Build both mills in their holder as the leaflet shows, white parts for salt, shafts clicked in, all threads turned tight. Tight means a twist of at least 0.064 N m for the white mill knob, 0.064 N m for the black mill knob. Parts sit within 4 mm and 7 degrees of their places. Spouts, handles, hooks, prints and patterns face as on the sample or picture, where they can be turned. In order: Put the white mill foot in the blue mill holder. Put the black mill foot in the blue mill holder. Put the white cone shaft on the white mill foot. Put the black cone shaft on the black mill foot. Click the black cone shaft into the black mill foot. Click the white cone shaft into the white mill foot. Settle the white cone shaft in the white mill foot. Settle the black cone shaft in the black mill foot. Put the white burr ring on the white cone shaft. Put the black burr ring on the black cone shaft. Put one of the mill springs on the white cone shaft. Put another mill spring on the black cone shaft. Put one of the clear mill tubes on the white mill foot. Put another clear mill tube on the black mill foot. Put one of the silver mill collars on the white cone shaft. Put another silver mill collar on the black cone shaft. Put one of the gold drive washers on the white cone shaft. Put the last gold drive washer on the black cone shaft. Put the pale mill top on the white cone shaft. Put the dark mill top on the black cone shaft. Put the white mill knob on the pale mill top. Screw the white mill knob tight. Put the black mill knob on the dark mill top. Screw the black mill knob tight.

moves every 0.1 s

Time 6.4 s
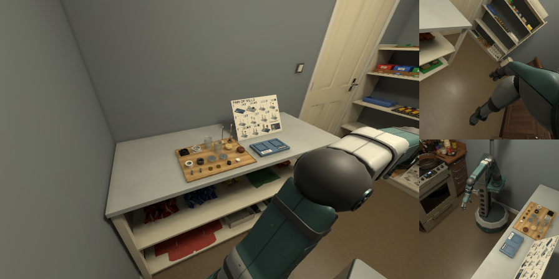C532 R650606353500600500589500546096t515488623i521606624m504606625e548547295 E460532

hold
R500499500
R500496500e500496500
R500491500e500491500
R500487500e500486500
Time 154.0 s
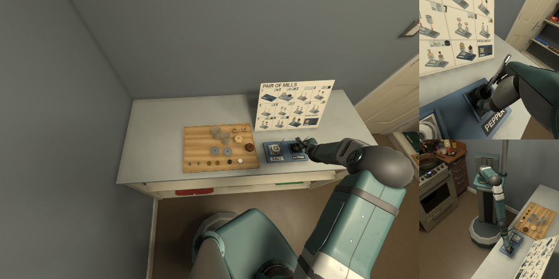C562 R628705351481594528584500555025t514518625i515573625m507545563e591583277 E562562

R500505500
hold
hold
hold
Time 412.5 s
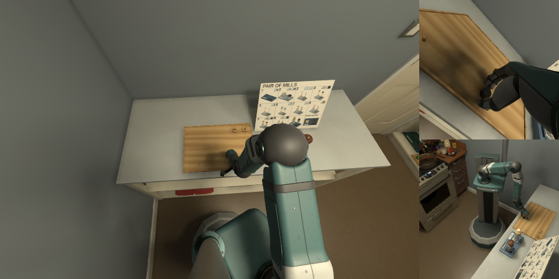C562 R527714328500600500487500599034t515522625i524571626m506572625e537575286 E562562

Rt500505500i500494500m500495500
Rt500505500i500494500m500495500
Rt500504500i500494500m500495500
Rt500505500i500494500m500495500
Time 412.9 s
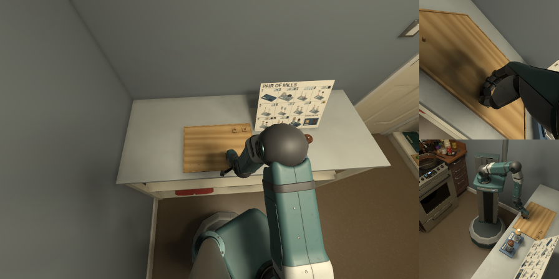C562 R527714328500600500487500599022t516528625i524564626m506566625e537575286 E562562

Rt500505500i500494500m500495500
Rt499500500i500494500m500498500
Rt500502499i499498499
Rt500507498i499497499m500498499
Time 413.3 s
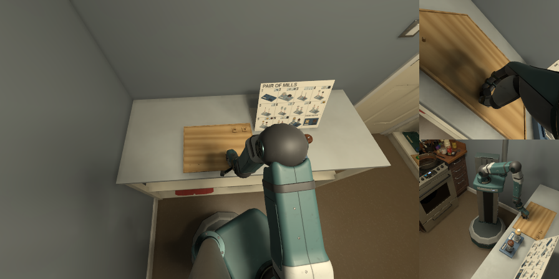C562 R527714328500600500487500599019t515528625i524560626m506564626e537575286 E562562

Rt501512497i499497498m500496498
Rt501509498i499497499m500497499
R501496500i499496498m500496498
R502489500t501508498i499496499
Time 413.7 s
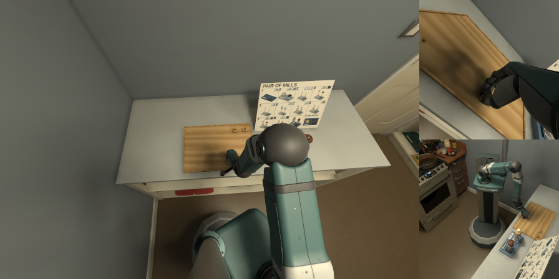C562 R528713328500600500487500599017t515530624i524560625m506563625e537574285 E562562

R509480502500502500500
R522473504500505500500t501509498
R534468507500508500500i499495499m500496499
R542466508499510500500
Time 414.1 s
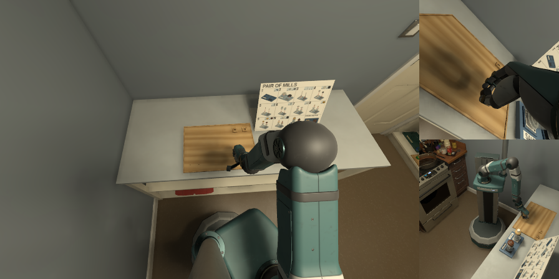C562 R538702331500600500495500600017t515530624i524560626m506564625e543565281 E562562

R545466509500511500500t501509498m500495499
R547466509500511500500t501510497i499495498m500495498
R547466509500510500500t502511497i499494498m500494498
R547466509500510500500
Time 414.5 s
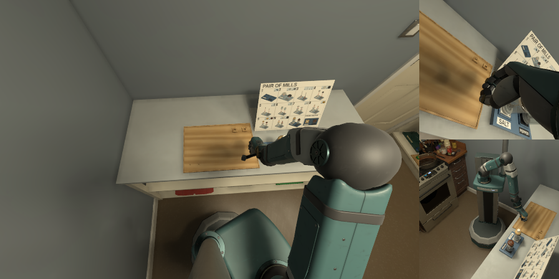C562 R556687335499600500511500599017t515530624i524560626m506563625e553555273 E562562

R548466509500510500500
R548467509500509500500t501511497
R548467509500509499500
R548468509500509500500
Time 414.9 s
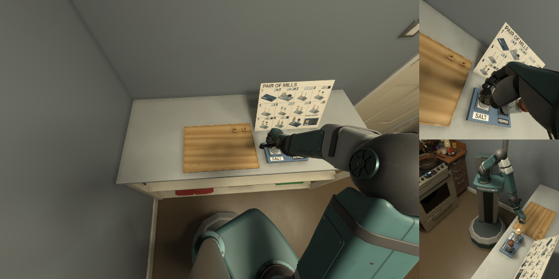C562 R575673339500600500524500597016t516530624i524560626m506563625e560548264 E562562

R551472510500509500500
R553480510500509500500
R556488510500509500500
R557495510500509500500
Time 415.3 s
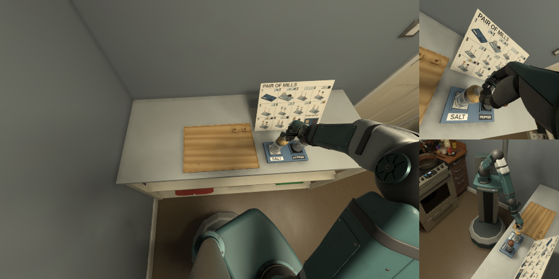C562 R597666344499600500538500593016t516530624i524560626m506563625e567547261 E562562

R558499510500509500500
R558501510500509500500
R554501510500508499500
R548500508501506499500
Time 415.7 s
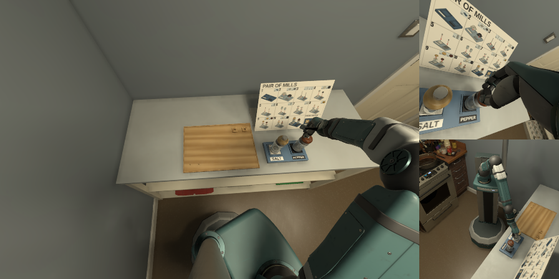C562 R620666349499600500549501587016t516530624i524560626m506563625e577553264 E562562

R536500506501505499500
R521500503
R510500501
R504499500
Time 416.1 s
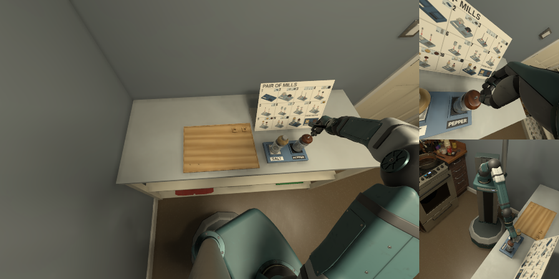C562 R628666351500600500552500586016t516530624i524560626m506563625e581557266 E562562

R501500499500500500500
hold
hold
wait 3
R499507500
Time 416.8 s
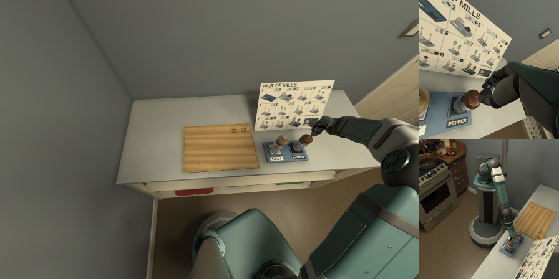C562 R628666351500600500552500586016t516530624i524560626m506563625e581557266 E562562

R498514501
R498518501
R498516501
R498512500
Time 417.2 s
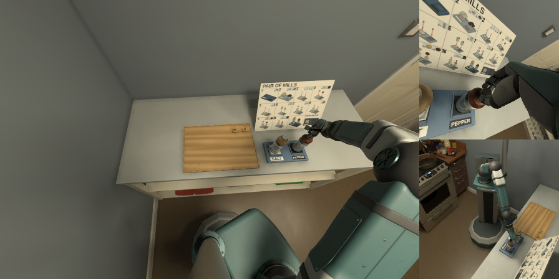C562 R627673351500600500551500586016t516530624i524560626m506563625e582561268 E562562

R499508499
hold
hold
R500500500
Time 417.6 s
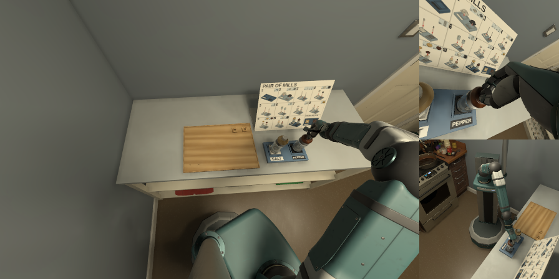C562 R627675351500600500551500586016t516530624i524559625m506563625e583562269 E562562

hold
hold
R501500499504510506500
R502500498510521512500
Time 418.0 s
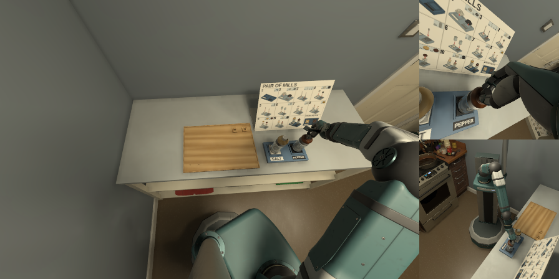C562 R627675351494600504559500580016t516530624i524559625m506563625e583562269 E562562

R503500496513526514500
R503500496515526514500
R502500496517525513500i499496499
R501501495518523512500t501509498i500497499
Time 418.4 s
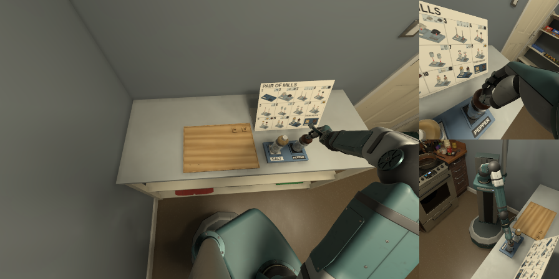C562 R627675351481593531585499553016t515530624i524560626m506563625e584561267 E562562

R500500497512514507500t501508498m500496498
Rt501509498
Rt501511497m499495498
hold
Rt501507498i499498499m500496499
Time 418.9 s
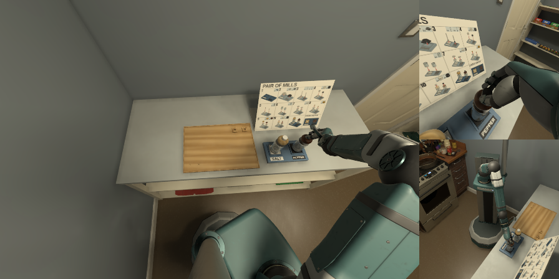C562 R627675350480590539589499546016t515530624i525559626m506563625e584561267 E562562

R501499500496497499500t501502500i500499500m501499500
R502499501492492496500t500499500i500501500m501501500
R501499502486483491500t500497500i500503500m500503500
R499499503482474487500t500495500i500505500m500505500
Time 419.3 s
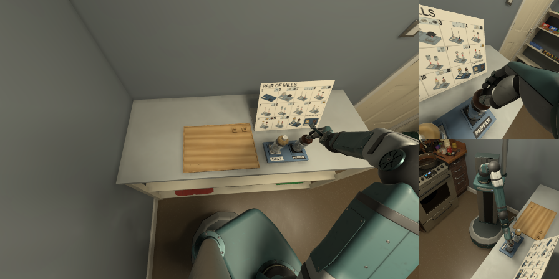C562 R628675350482595527582499557020t515528625i525561626m507564625e584561267 E562562

R498498505480466482500t500495499i500510499m500507500
R496499505481461478500i499507500m500503501
R495500503484458474500t500499500
R494501501487458472500t500501500m500499500
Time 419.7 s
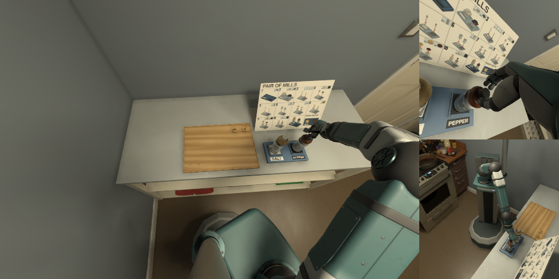C562 R628675351508600497541499591031t515523624i524569625m507570625e583562269 E562562

R494501499492463472500i500499500
R495501499495469474500i500499500
R496501499498479480500
R497501499500487487500
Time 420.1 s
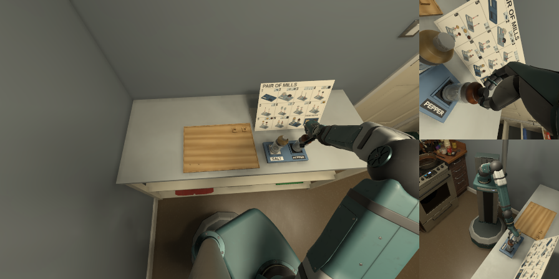C562 R627675351544590501496500600029t515524624i524569626m507569625e580560269 E562562

R499501499500494494500
R500500500500498498500
hold
hold
Rt500504500i500495500m500496500
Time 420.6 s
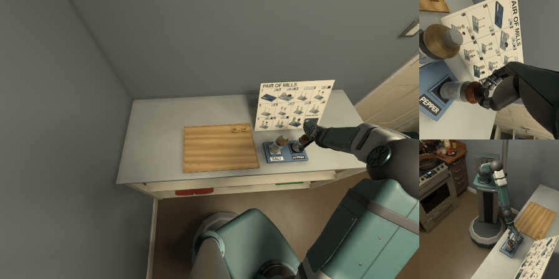C562 R627675351549587504491501600029t515524624i524569626m507569625e580560269 E562562

hold
Ri500494500m500496500
Rt500498500i500494500m500496500
Rt500498500i500494500m500496500
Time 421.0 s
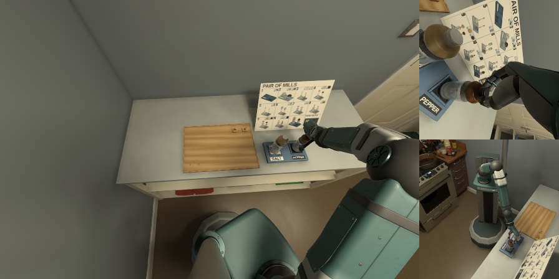C562 R627675351549587504491501600022t515526624i524563626m507564625e580560270 E562562

Ri500499499m500496500
Ri500501499m500495500
Rm500495500
Rt500501500i500499500m499500500
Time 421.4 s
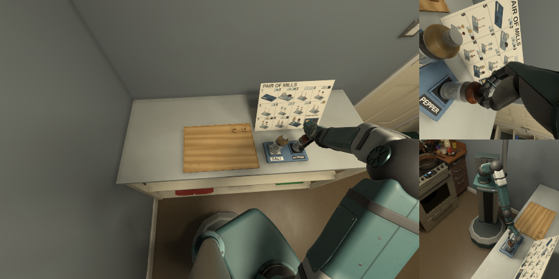C562 R627675351549587504491500600022t515524624i524562625m507559626e580560269 E562562

Rt500506499i499497500m500499499
R500500499500501501500
R501500500500504504500m500498499
R502499500500509509500t500504499i500497499
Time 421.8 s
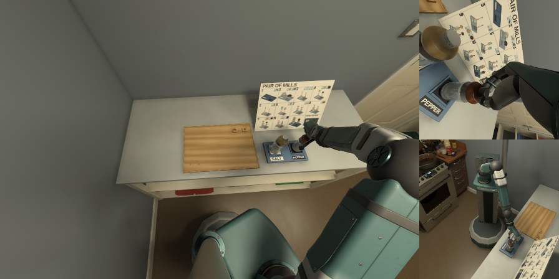C562 R627675351546589502495500600020t515526624i523561626m507561625e580560269 E562562

R503498501501518517500
R505498501503527524500t501503500
R506498500507536528500
R506498499512542529500
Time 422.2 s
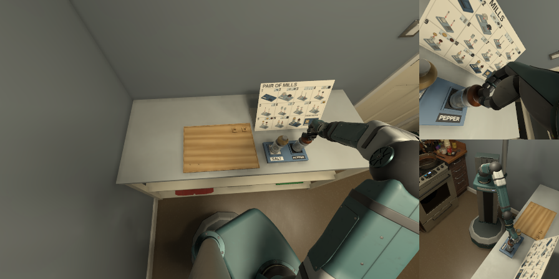C562 R627675351511599496537499593019t515526624i524561625m506560625e582562269 E562562

R505499497517544528500t501505499m500497499
R504500495520544526500i499497499
R503501494523539522500t502506499
R502501495523532517500
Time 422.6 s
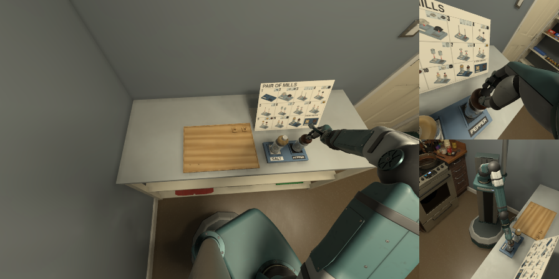C562 R628675350482594528583499555018t515527624i524561625m506559625e584561267 E562562

R501501496519522511500t502505499m500498500
R501501497513514507500
R500500498507507503500
R500500500502502501500
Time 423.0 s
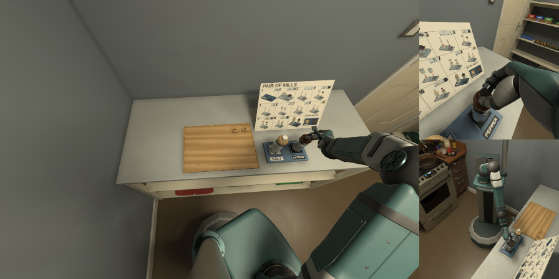C562 R628675350480586547592500540019t515526624i524561625m506559625e585561267 E562562

hold
hold
R499499501496496498500t501504500i500498500m500499500
R499499502491491495500t500501500i500499500
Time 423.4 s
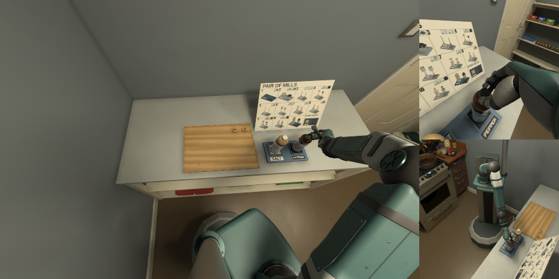C562 R628675350480588542590500543019t515526625i524561626m506560625e585561267 E562562

R499499504484482491500t500499500i500501500m500501500
R499499505479474487500t500497500i500503500m500503500
R497499505477465481500t500495500i500505500m500506500
R495499505478458477500
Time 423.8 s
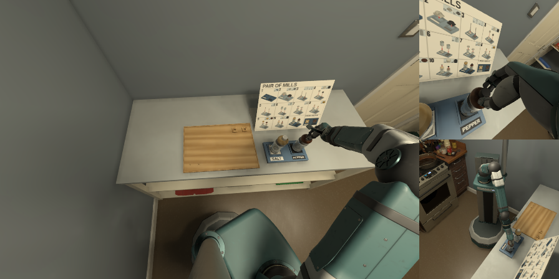C562 R628675351492599508564499577026t515523625i524565626m506563625e584561268 E562562

R495499503481456473500t500499500m500503500
R494500502486456471500t500502500i500503500m500504500
R494501500491460471500m500504500
R494502499495467473500t500502500
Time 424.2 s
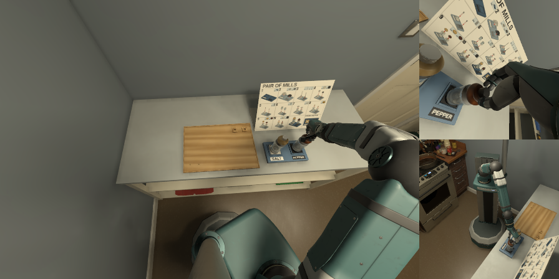C562 R627675351533594497509500600030t515523625i524568626m506568625e581561269 E562562

R496501499498477479500
R497501499499486486500
R499500499500494493500t500501500
R500500500500498498500
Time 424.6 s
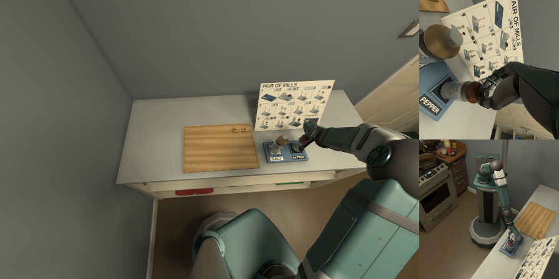C562 R627675351549587504491500600029t515524625i524568626m506569625e580560269 E562562

hold
hold
Rt500506500i500494500m500495500
hold
Rt500506500i500494500m500495500
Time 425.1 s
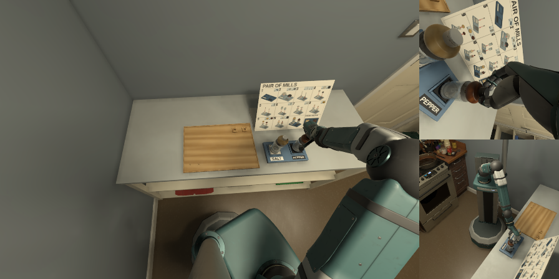C562 R627675351549587504491501600023t515528625i524565626m506566626e580560270 E562562

Rt500500499i500496500m500494500
Ri500499500m500495500
Rt500500499m500494499
R500500499t501507499i499497499m500499499
